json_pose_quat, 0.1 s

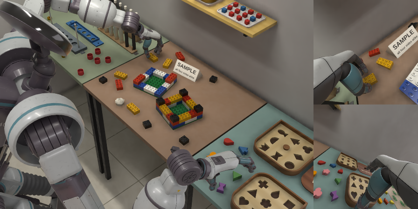R 598 -497 187, 37 -4 -93, 92 -11 37, 119, tips 21 -14 152, 30 130 154, 6 130 155. L 787 453 42, 1 0 -100, -99 -16 -1, 40, tips 21 -28 153, 30 -88 155, 6 -89 155. Base. Camera 4 -1107 1281, 34 65 -68, 89 -46 -1
{"right": {"position": [0.598, -0.497, 0.187], "rotation": [0.142, 0.734, 0.652, 0.127], "gripper": 0.119, "thumb": [0.021, -0.014, 0.152], "index": [0.030, 0.130, 0.154], "middle": [0.006, 0.130, 0.155]}, "left": {"position": [0.787, 0.453, 0.042], "rotation": [0.001, -0.762, 0.648, -0.003], "gripper": 0.040, "thumb": [0.021, -0.028, 0.153], "index": [0.030, -0.088, 0.155], "middle": [0.006, -0.089, 0.155]}, "base": [0.000, 0.000, 0.000]}

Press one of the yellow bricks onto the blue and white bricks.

{"right": {"position": [0.599, -0.497, 0.187]}, "left": {"position": [0.787, 0.453, 0.029], "rotation": [0.001, -0.761, 0.649, -0.002], "gripper": 0.037, "thumb": [0.021, -0.032, 0.153], "index": [0.030, -0.085, 0.155], "middle": [0.006, -0.087, 0.155]}}
